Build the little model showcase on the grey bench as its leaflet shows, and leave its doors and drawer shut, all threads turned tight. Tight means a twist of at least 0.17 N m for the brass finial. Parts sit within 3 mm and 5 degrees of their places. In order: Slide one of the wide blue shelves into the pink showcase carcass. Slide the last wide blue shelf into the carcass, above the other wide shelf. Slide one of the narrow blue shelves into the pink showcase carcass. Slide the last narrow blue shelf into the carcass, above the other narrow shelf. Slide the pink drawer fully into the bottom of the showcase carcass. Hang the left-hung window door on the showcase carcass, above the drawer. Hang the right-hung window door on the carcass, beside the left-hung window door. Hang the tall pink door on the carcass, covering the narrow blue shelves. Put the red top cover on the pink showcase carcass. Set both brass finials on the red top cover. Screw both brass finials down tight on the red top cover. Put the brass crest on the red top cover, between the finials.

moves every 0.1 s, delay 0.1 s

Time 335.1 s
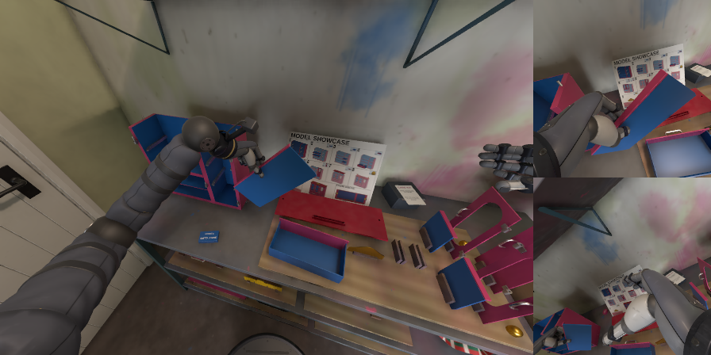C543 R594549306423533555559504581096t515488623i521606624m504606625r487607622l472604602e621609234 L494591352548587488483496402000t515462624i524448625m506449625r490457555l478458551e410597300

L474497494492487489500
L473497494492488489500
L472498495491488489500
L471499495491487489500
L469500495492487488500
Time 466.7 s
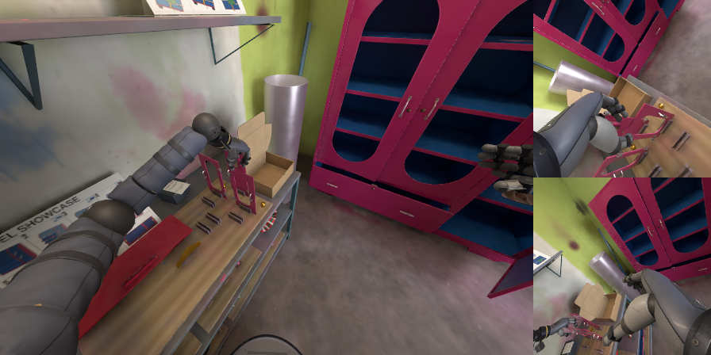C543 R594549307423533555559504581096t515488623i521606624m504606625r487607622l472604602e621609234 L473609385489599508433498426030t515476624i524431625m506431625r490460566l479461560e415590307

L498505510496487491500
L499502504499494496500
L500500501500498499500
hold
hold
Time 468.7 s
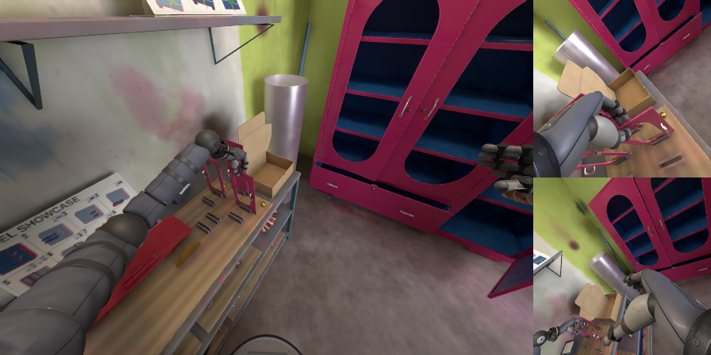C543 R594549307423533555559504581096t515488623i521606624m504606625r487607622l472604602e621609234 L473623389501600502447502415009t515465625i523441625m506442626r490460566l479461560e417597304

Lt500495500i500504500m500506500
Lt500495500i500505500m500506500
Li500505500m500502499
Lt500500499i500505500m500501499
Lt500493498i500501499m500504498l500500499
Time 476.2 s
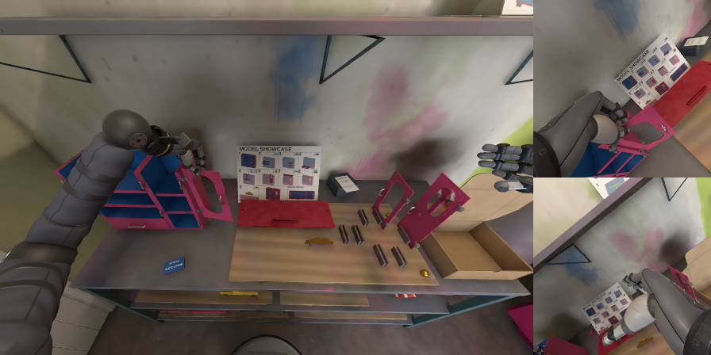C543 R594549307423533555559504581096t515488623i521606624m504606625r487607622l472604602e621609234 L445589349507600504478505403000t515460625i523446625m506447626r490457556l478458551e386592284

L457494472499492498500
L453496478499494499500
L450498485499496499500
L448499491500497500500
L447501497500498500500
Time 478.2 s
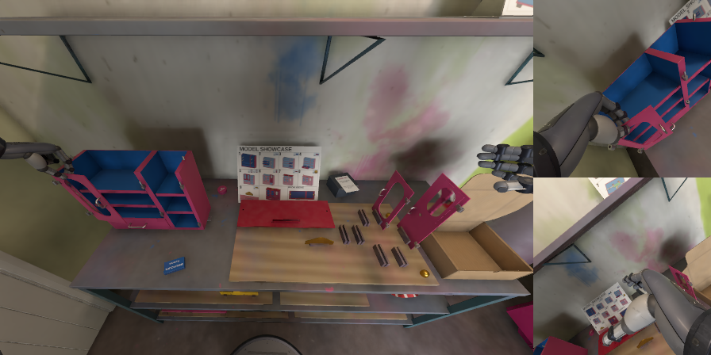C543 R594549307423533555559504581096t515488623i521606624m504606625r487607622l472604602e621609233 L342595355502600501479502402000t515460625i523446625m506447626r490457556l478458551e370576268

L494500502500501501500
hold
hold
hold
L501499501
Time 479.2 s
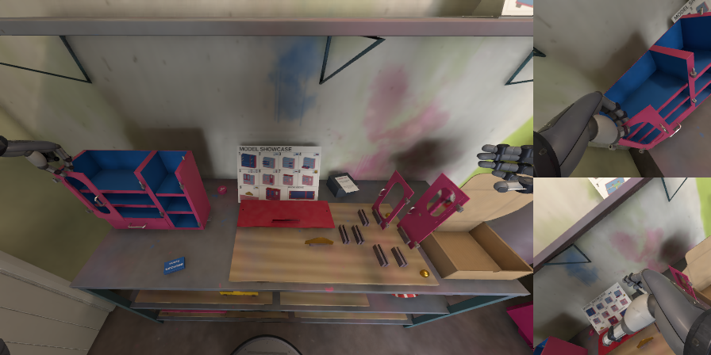C543 R594549307423533555559504581096t515488623i521606624m504606625r487607622l472604602e621609233 L341595358501600502478502402000t515460625i523446625m506447626r490457556l478458551e372575272

L501500505501500500500
L500500503501500500500
hold
hold
L501499500
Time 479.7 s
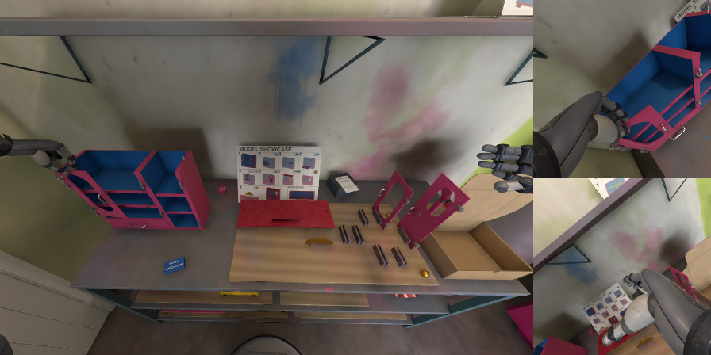C543 R594549307423533555559504581096t515488623i521606624m504606625r487607622l472604602e621609233 L341596360501600504479504402000t515460625i523446625m506447626r490457556l478458551e372575273

hold
hold
hold
hold
L500499499
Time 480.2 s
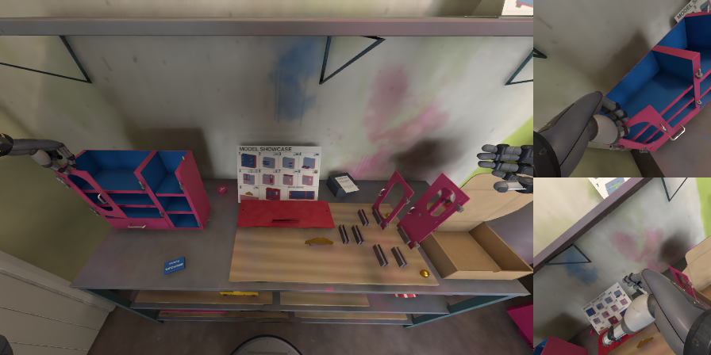C543 R594549307423533555559504581096t515488623i521606624m504606625r487607622l472604602e621609233 L341595360501600504479504402000t515460625i523446625m506447626r490457556l478458551e372575273

L500499499500500499500
hold
hold
hold
hold
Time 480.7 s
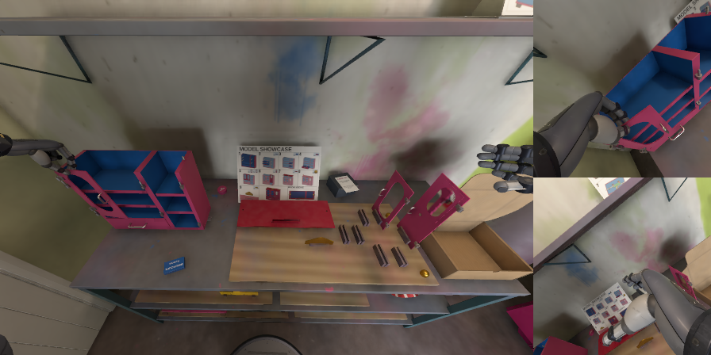C543 R594549307423533555559504581096t515488623i521606624m504606625r487607622l472604602e621609233 L341595360502600504479504402000t515460625i523446625m506447626r490457556l478458551e372575273

L500499500500501500500
L500500500
L500502500
L500502500
L500502500
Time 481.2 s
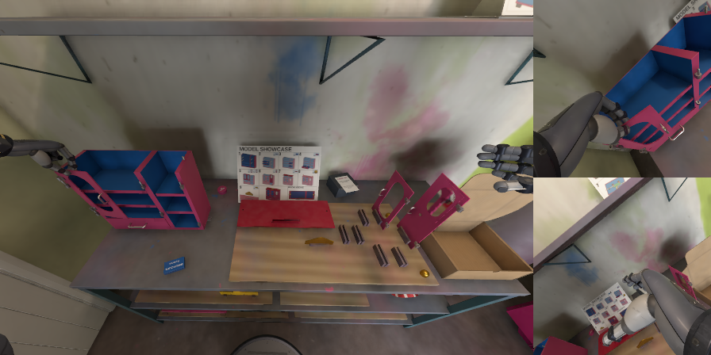C543 R594549307423533555559504581096t515488623i521606624m504606625r487607622l472604602e621609233 L341596360502600503478504403000t515460625i523446625m506447626r490457556l478458551e372575274

L500503500
L501504500
L500503499
L500502499
L500501500
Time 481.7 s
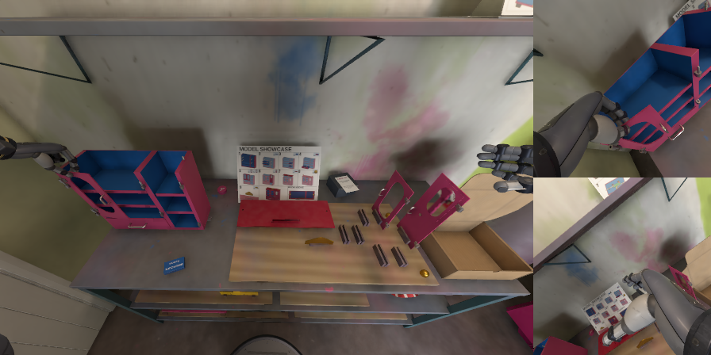C543 R594549307423533555559504581096t515488623i521606624m504606625r487607622l472604602e621609233 L341598360502600503478504403000t515460625i523446625m506447626r490457556l478458551e372576273

hold
hold
hold
L500501499
L500502500
L500504500500499500500
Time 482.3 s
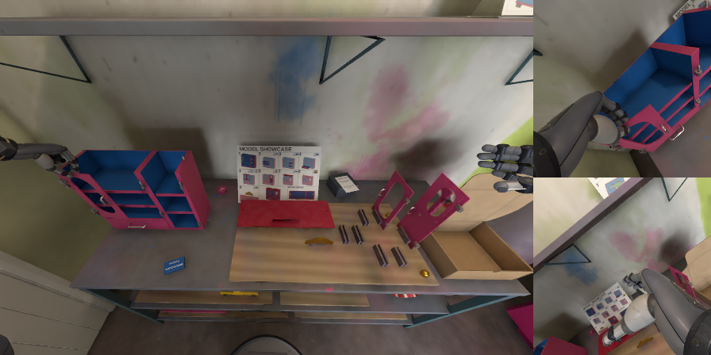C543 R594549307423533555559504581096t515488623i521606624m504606625r487607622l472604602e621609233 L341599360502600504478504403000t515460625i523446625m506447626r490457556l478458551e372576273

L500505501500497500500
L500504502500496500500
L500502503500495500500
L500501503500494500500
L500501503500494500500
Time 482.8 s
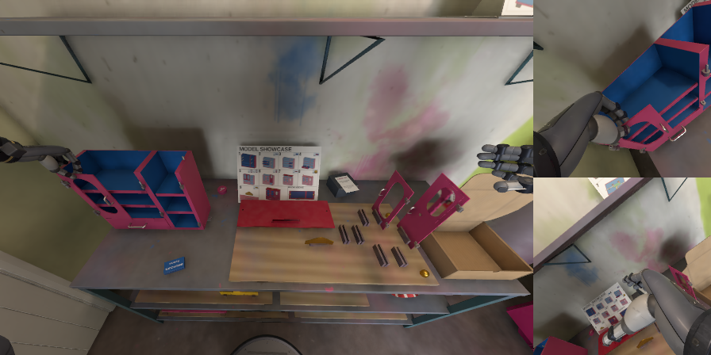C543 R594549307423533555559504581096t515488623i521606624m504606625r487607622l472604602e621609233 L341601362502600503486504401000t515460625i523446625m506447626r490457556l478458551e372578272

L500501503500495500500
L500501502500497500500
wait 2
Lt500489496i500504498m500505498
Lt500496499i500501500m500502500
Lt500501500i500499500m500499500
Lt500502500i499498500m500498500
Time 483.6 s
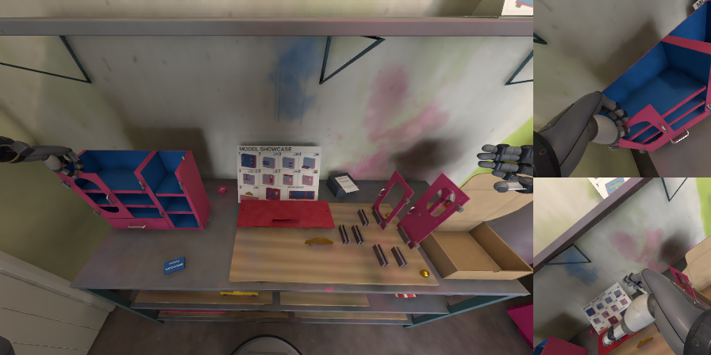C543 R594549307423533555559504581096t515488623i521606624m504606625r487607622l472604602e621609234 L340602363501600504491504400000t515460625i524445626m507447627r490457556l478458551e372578272

L500500500500499500500t500503500i500497500m500497500
Lt500504500i500496500m500496500
L500500499t500510500i500490500m500489499r500502503l500501502
Li500493500r500503504l501502505
Lr500501505l500501504
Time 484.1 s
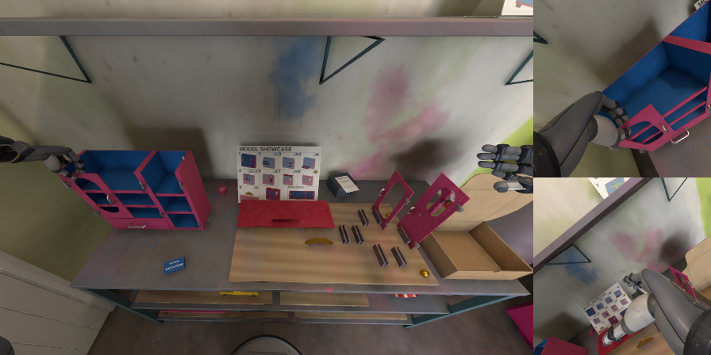C543 R594549307423533555559504581096t515488623i521606624m504606625r487607622l472604602e621609234 L340602362501600504492504400015t515468625i523437625m507438626r490458558l478459553e372579272

Lm500498500r500501503
Lr500500502l500500502
Lr500500502
Lr500500502
L500497500r500500502l500500502
L500493500r500500502
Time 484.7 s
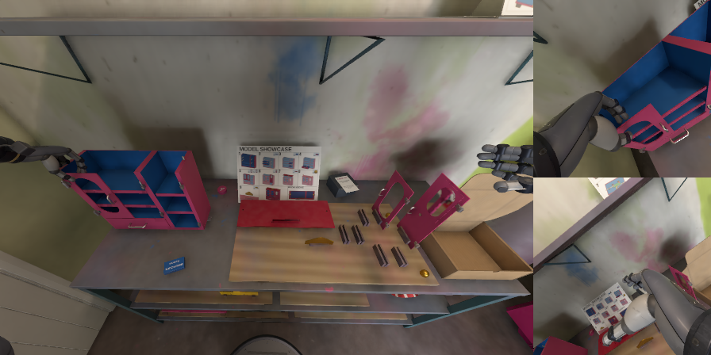C543 R594549307423533555559504581096t515488623i521606624m504606625r487607622l472604602e621609234 L340602362501600504492504400022t515472625i523435625m507434625r490459563l478460557e372579272

L500487500r500500502
L500481499r500500502
L500476499l501501501
L501474499
L505476498
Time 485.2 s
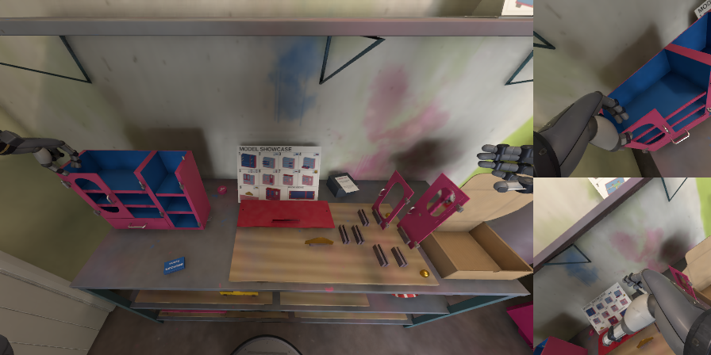C543 R594549307423533555559504581096t515488623i521606624m504606625r487607622l472604602e621609234 L340592362501600504492504400022t515472625i523435625m507434625r490459566l478461559e372574274

L511479496500501500500
L520486491500502500500
L529493487500502500500
L539499483500502500500
L545503481500502500500
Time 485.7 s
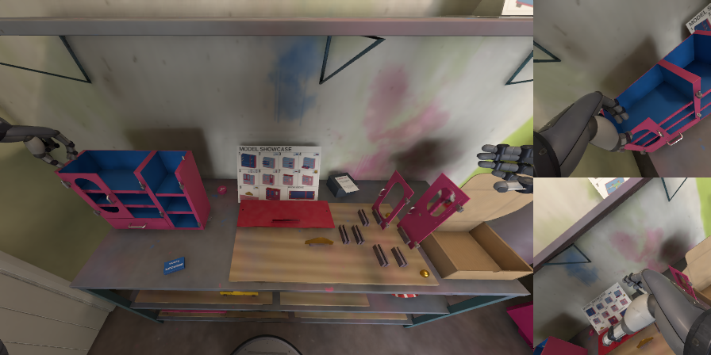C543 R594549307423533555559504581096t515488623i521606624m504606625r487607622l472604602e621609233 L349585359501600504490504401022t515472625i523435625m507434625r490459566l479461560e370575269

L548505480499503499500
L549505480499503499500
L549506480499503499500
L548506480500503499500
L548505480500503499500
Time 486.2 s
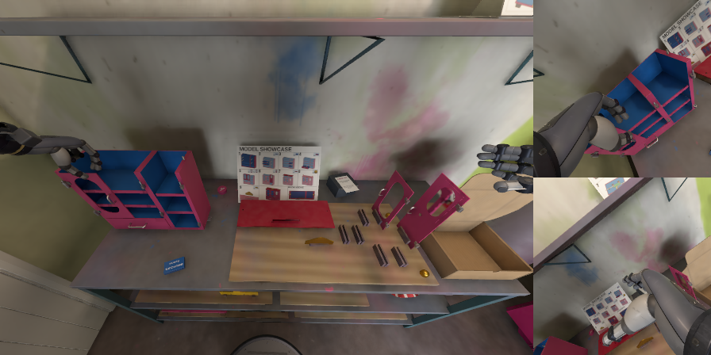C543 R594549307423533555559504581096t515488623i521606624m504606625r487607622l472604602e621609234 L377587347501600503484503401022t515472625i523435625m507434625r490459566l479461560e366580253

L547505480499503500500
L542505482499502500500
L536504485499502499500
L526503489
L516502493500501500500
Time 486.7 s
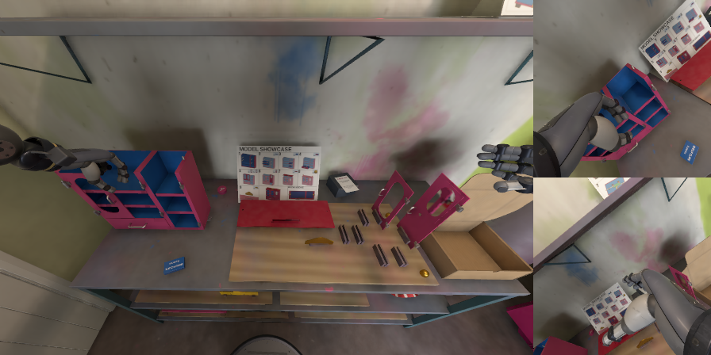C543 R594549307423533555559504581096t515488623i521606624m504606625r487607622l472604602e621609234 L399590337501600502480502402022t515472625i523435625m507434625r490459566l479461560e366583250

L507501497
hold
hold
hold
hold
B500500498
